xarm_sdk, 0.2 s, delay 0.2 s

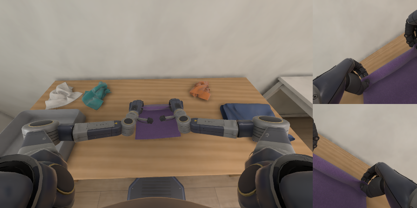R 543 -100 849, 49 10 -86, 87 -1 49, 4, tips 17 40 123, 21 59 126, 4 59 126, -13 54 122, -28 55 109. L 530 99 849, 49 -10 -87, -87 0 -49, 6, tips 16 -40 122, 21 -61 125, 4 -60 125, -13 -57 122, -27 -59 109. Base. Head 0 52. Camera 109 0 1426, 62 0 -79, 0 -100 0
right.set_servo_cartesian([543.1, -100.2, 849.1, 150.2, -5.2, 92.6])
right.set_gripper_position(36)
right.move_thumb(16.9, 40.1, 123.0)
right.move_index(20.6, 59.1, 125.6)
right.move_middle(4.3, 59.3, 125.7)
right.move_ring(-12.6, 54.4, 121.7)
right.move_little(-27.7, 55.5, 109.1)
left.set_servo_cartesian([530.0, 98.8, 849.4, -150.3, -4.9, -93.0])
left.set_gripper_position(51)
left.move_thumb(16.5, -40.1, 121.6)
left.move_index(20.6, -61.4, 124.5)
left.move_middle(4.4, -60.2, 124.8)
left.move_ring(-12.6, -56.9, 122.0)
left.move_little(-27.2, -59.1, 109.3)
base.move(0.0, 0.0, 0.0)
head.move(-0.1, 51.7)

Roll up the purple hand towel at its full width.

right.set_servo_cartesian([531.4, -99.9, 839.1, 147.0, -5.0, 92.8])
right.set_gripper_position(0)
right.move_thumb(17.0, 52.7, 118.5)
right.move_index(20.2, 49.2, 122.2)
right.move_middle(4.2, 52.2, 122.7)
right.move_ring(-12.6, 52.2, 121.8)
right.move_little(-27.5, 55.0, 109.1)
left.set_servo_cartesian([518.5, 99.1, 839.2, -147.1, -4.9, -93.2])
left.set_gripper_position(4)
left.move_thumb(16.5, -48.1, 118.6)
left.move_index(20.6, -53.4, 122.5)
left.move_middle(4.6, -57.3, 123.2)
left.move_ring(-12.6, -56.3, 122.0)
left.move_little(-27.2, -58.1, 109.3)
base.move(-0.1, 0.0, 0.0)
head.move(0.0, 51.7)
